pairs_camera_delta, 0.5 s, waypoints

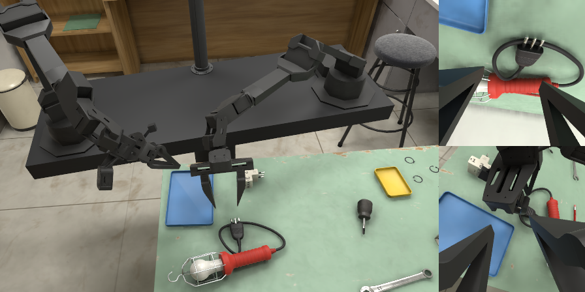R -109 44 763, 76 45 46, 46 12 -88, 34. L 16 139 813, 11 99 12, 99 -11 -2, 52. Camera 760, -4 -69 -72

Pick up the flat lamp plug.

R: position x=+0 y=+0 z=-1 rotation rx=-0.2 ry=-0.1 rz=+0.0 grip=+1 | L: position x=+3 y=+15 z=+9 rotation rx=+2.7 ry=-1.4 rz=+1.3
